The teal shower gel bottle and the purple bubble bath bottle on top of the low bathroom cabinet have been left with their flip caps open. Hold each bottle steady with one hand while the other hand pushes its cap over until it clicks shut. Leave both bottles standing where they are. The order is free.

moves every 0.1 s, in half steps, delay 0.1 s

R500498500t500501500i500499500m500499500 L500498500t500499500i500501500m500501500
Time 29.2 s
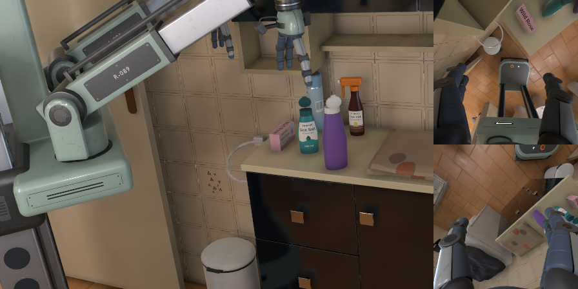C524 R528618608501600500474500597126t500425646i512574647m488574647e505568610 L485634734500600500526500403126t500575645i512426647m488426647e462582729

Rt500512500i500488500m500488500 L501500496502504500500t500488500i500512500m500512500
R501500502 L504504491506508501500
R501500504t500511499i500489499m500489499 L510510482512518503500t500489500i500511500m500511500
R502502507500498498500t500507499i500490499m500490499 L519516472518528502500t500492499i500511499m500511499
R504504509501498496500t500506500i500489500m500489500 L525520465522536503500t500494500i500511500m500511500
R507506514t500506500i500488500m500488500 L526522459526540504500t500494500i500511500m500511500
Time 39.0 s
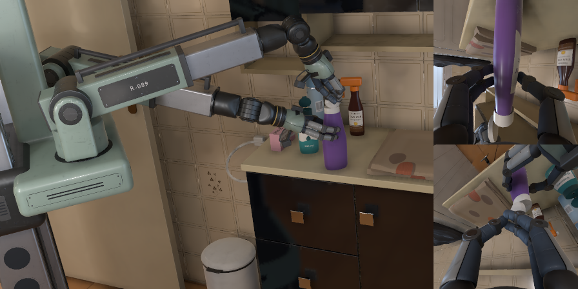C524 R558658662540588524448500586000t500495645i512504646m488504646e509607644 L554686670591541507492500600033t500526645i512474646m488476646e475654673

R494500542
R494508535
R496514526
R497520514
R499520506
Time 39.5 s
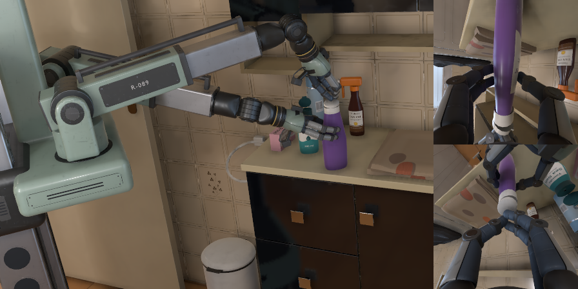C524 R557659670540588524448500586000t500495645i512504646m488504646e508608650 L554686670591541507492500600033t500526645i512474646m488476646e475654673

hold
R500510500
R500496498
R500482498i500500501
R502472499
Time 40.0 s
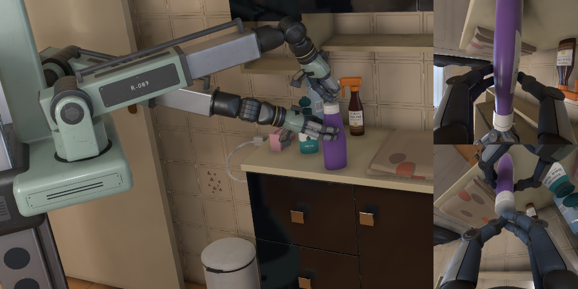C524 R556661671540588524448500586000t500495645i512503645m488504646e508609651 L554686670591540507492500600033t500525645i512474646m488476646e475654673

R500468500
R500476500
hold
hold
hold
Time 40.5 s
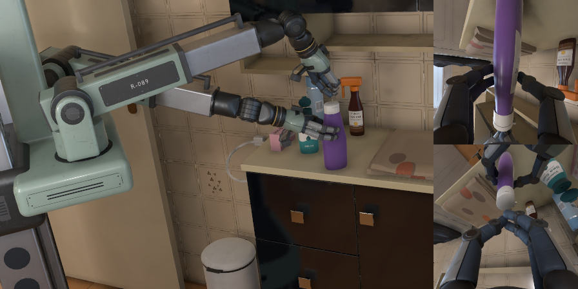C524 R557656671540588524448500586000t500495645i512504646m488504646e508606651 L554686670591541507492500600033t500526645i512474646m488476646e475654673

hold
R497498503499498498500 Lt500495499i500505499m500504499
R493498511498494493500 Lt500499500i500501500m500501500
R483502529493488488500 Lt500502500i500498500m500498500
R470504548490482483500 L498498500t500504500i500495500m500495500
R459508566487478478500 L488494499t500510500i500489500m500487500
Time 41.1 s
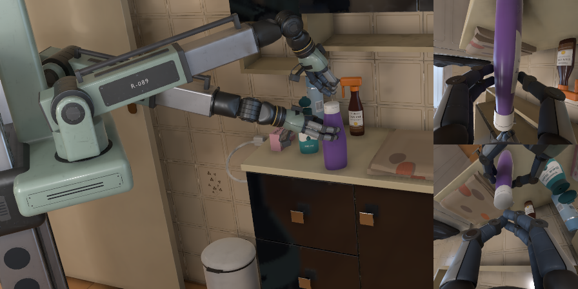C524 R555656673543587524445504583000t500495645i512504646m488504646e506606652 L554686670591541507492500600037t500528645i512473647m488475646e475654673

R451508577485478476500 L473490502t500522500i500481500m500478500
R448510582485476476500 L443486507500496498500t500518500m500482500
R447508586485476476500 L414486515501492496500t500511500
R448508588485476476500 L394494532502488492500
R450504589485476476500 L385504553502486490500
